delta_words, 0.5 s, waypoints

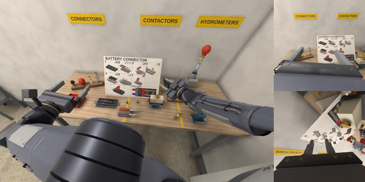R 170 408 461, -44 25 86, -67 54 -51, 38. L -275 302 322, 17 9 98, 98 10 -18, 110. Base. Head 21 46. Camera 609, 0 72 69, 100 0 0

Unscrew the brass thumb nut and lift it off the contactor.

R left 6 down 13 away 19 tipnear 32 cw 32 tipleft 39 L right 0 B500500500 E501500
